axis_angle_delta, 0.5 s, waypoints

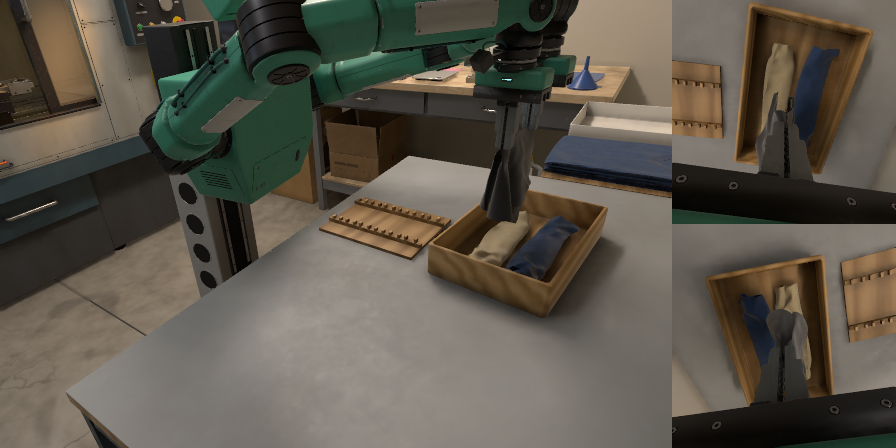R 678 -67 263, 0 -1 -100, -97 23 0, 3. L 704 55 264, 1 -1 -100, 98 -22 1, 2. Base. Camera 779 -841 514, -44 76 -48, 88 47 -6

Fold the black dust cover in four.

right position: -0.1 -0.4 0.0; rotation: -0.15 0.49 0.86 0.2; gripper: 0.1
left position: 0.0 -0.2 0.0; rotation: 0.83 -0.24 0.50 0.6; gripper: 0.0
base: 0.1 0.5 0.0
